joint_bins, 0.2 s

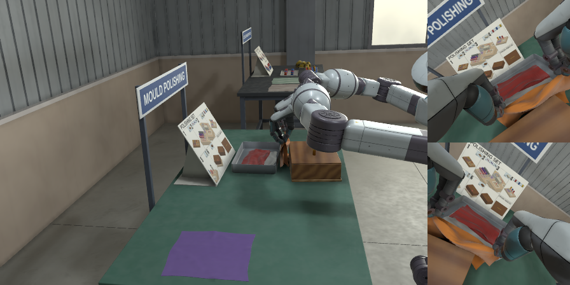R joints 131 76 -82 110 74 -71 36, 740 -431 141, 0 0 -100, 100 -1 0, 0, tips 19 50 154, 30 60 154, 5 60 154. L joints 134 5 -86 92 62 -91 85, 743 -245 143, 1 0 -100, -100 1 -1, 0, tips 20 -45 151, 31 -55 152, 6 -57 153. Torso joints 293. Base. Camera 627 1549 733, 22 -92 -31, -98 -21 -6

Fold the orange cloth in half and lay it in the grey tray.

128 128 128 128 128 128 128 0 128 128 128 128 128 128 128 128 128 128 128 128 128 128 128 128 0 128 128 128 128 128 128 128 128 128 128 128 128 128
